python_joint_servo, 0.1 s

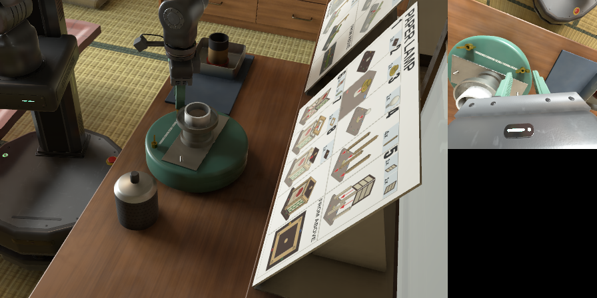R joints -69 42 74 -1 65 -30, 317 492 109, 1 -2 -100, -99 -16 0, 43. Torso joints 364. Camera 1293 582 849, -74 2 -68, -2 100 5
arm.servo_j([-1.212, 0.736, 1.294, -0.014, 1.129, -0.518])
arm.gripper.move(0.043)
torso.move(0.364)

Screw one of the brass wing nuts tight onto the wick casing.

arm.servo_j([-1.210, 0.738, 1.305, -0.008, 1.105, -0.476])
